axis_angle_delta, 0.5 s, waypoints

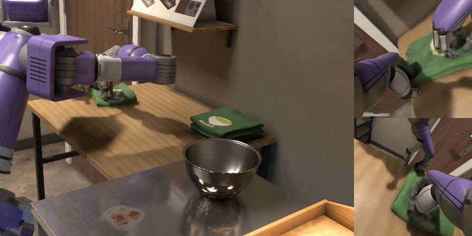R 488 25 26, 0 0 -100, 60 80 0, 9, tips 16 38 121, 21 60 123, 4 63 124, -12 61 122. L 529 160 26, 0 0 -100, -94 34 0, 31, tips 15 -24 125, 21 -70 125, 4 -70 125, -12 -70 121. Base. Camera -787 -1171 628, 78 51 -36, 57 -82 5

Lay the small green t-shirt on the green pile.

right position: 0.2 0.1 2.4; gripper: 1.8; thumb: -0.1 -0.9 0.3; index: 0.0 0.5 0.2; middle: 0.0 0.2 0.1; ring: 0.0 0.2 0.0
left position: -0.1 0.1 1.1; rotation: -0.01 0.03 -1.00 1.2; gripper: 3.1; thumb: 0.0 0.0 0.0; index: 0.0 0.0 0.0; middle: 0.0 0.1 0.0; ring: 0.0 0.1 0.0
base: 0.0 0.0 0.0
